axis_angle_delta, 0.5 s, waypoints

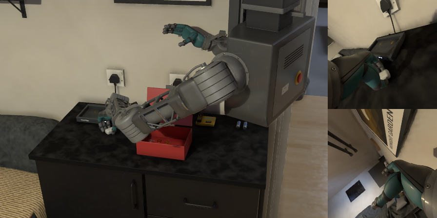R 473 -160 435, 27 96 5, 85 -26 45, 93, tips 15 -7 124, 21 100 126, 4 101 125, -12 101 122. L 685 45 17, 8 -3 -100, -96 27 -8, 26, tips 16 -28 123, 21 -68 125, 4 -69 124, -13 -67 122. Base. Camera -495 1171 948, 54 -70 -46, -80 -60 -3

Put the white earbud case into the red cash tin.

right position: 0.0 0.0 0.0; gripper: 9.2; thumb: 0.0 0.0 0.0; index: 0.0 0.0 0.0; middle: 0.0 0.1 0.0; ring: 0.0 0.0 0.0
left position: -3.6 2.3 7.5; rotation: -0.07 -0.02 -1.00 0.5; gripper: 1.1; thumb: 0.1 -1.1 -0.3; index: 0.0 0.8 -0.2; middle: 0.0 0.4 -0.1; ring: 0.0 0.2 0.0
base: 0.0 0.0 0.0
